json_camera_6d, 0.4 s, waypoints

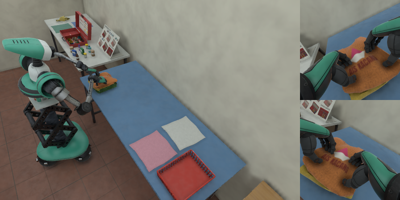R -513 -171 1991, -23 49 84, 69 -53 50, 59, tips 15 10 124, 21 84 125, 4 84 125, -12 84 121, -28 86 109. L -579 -229 2047, 15 82 55, -82 42 -40, 39, tips 16 -22 124, 21 -74 125, 4 -77 125, -12 -75 122, -27 -76 109. Base. Camera 1395, 7 -71 -70
{"right": {"position": [-0.513, -0.171, 1.991], "rotation": [-0.691, -0.690, 0.217, 0.687, -0.532, 0.495], "gripper": 0.059, "thumb": [0.015, 0.010, 0.124], "index": [0.021, 0.084, 0.125], "middle": [0.004, 0.084, 0.125], "ring": [-0.012, 0.084, 0.121], "little": [-0.028, 0.086, 0.109]}, "left": {"position": [-0.579, -0.229, 2.047], "rotation": [0.555, 0.393, -0.733, -0.818, 0.417, -0.396], "gripper": 0.039, "thumb": [0.016, -0.022, 0.124], "index": [0.021, -0.074, 0.125], "middle": [0.004, -0.077, 0.125], "ring": [-0.012, -0.075, 0.122], "little": [-0.027, -0.076, 0.109]}, "base": [0.000, 0.000, 0.000]}

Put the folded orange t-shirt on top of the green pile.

{"right": {"position": [-0.510, -0.173, 1.995], "rotation": [-0.691, -0.690, 0.216, 0.687, -0.532, 0.495], "gripper": 0.096, "thumb": [0.016, -0.020, 0.120], "index": [0.021, 0.103, 0.126], "middle": [0.005, 0.112, 0.125], "ring": [-0.012, 0.104, 0.122], "little": [-0.028, 0.104, 0.102]}, "left": {"position": [-0.574, -0.231, 2.049], "rotation": [0.555, 0.392, -0.733, -0.818, 0.416, -0.397], "gripper": 0.096, "thumb": [0.015, 0.016, 0.122], "index": [0.021, -0.102, 0.125], "middle": [0.004, -0.107, 0.126], "ring": [-0.012, -0.107, 0.121], "little": [-0.028, -0.104, 0.103]}, "base": [0.000, 0.000, 0.000]}
